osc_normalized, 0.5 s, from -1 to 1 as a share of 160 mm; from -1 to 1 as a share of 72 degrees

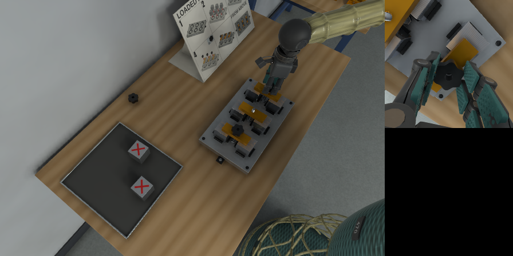R 561 -360 101, 0 0 -100, 38 -92 0, 36. Base. Camera 497 288 855, 24 -40 -88, -84 -55 2

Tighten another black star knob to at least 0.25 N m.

[0.000, 0.000, 0.000, 0.000, 0.001, -0.755, 0.56, 0.000, 0.000, 0.000]
